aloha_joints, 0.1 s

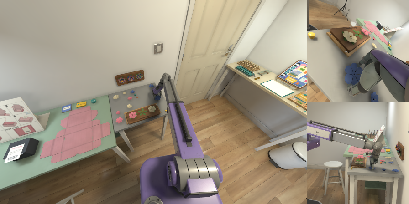R joints 6 81 272 31 -101 -121, 731 15 25, 1 0 -100, -43 90 0, 37, tips 15 4 122, 15 77 123, 7 36 85, -9 31 77, -18 32 69. Torso joints 641. Base. Camera 33 159 816, 63 -10 -77, -15 -99 0
[0.107, 1.419, 0.272, 0.549, -1.754, -2.112, 0.40, 0.015, 0.004, 0.122, 0.015, 0.077, 0.123, 0.007, 0.036, 0.085, -0.009, 0.031, 0.077, -0.018, 0.032, 0.069, 0.641, 0.000, 0.000, 0.000]

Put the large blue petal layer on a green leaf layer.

[0.089, 1.464, 0.250, 0.567, -1.766, -2.044, 0.38, 0.015, 0.005, 0.122, 0.015, 0.075, 0.123, 0.007, 0.035, 0.085, -0.009, 0.031, 0.076, -0.017, 0.032, 0.069, 0.641, 0.000, 0.000, 0.000]
